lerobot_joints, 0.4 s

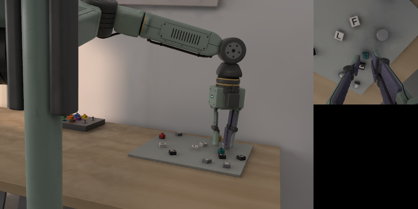R joints -14 105 103 90 74 77 -105, 710 -279 771, 0 0 -100, 53 -85 0, 25. Torso joints 581. Base. Camera -241 -390 1027, 94 30 -18, 32 -95 6
{"j1.pos": -13.5, "j2.pos": 105.4, "j3.pos": 103.2, "j4.pos": 90.1, "j5.pos": 74.4, "j6.pos": 77.4, "j7.pos": -104.9, "grip.pos": 21, "t1.pos": 580.8, "forward.pos": 0.0, "left.pos": 0.0, "turn_left.pos": 0.0}

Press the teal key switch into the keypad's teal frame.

{"j1.pos": -13.4, "j2.pos": 104.6, "j3.pos": 104.0, "j4.pos": 90.1, "j5.pos": 75.1, "j6.pos": 76.5, "j7.pos": -105.1, "grip.pos": 21, "t1.pos": 580.8, "forward.pos": 0.1, "left.pos": 0.0, "turn_left.pos": 0.0}
